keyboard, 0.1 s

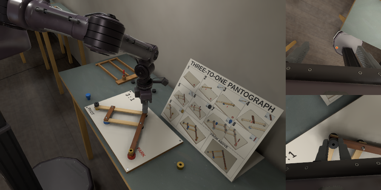R 3 646 766, 0 100 -1, 11 -1 -99, 22. L -565 350 1271, 0 100 0, 79 0 -61, 110. Base. Camera 704, -1 60 80, 100 1 0

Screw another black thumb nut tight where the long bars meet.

R> e1 z15
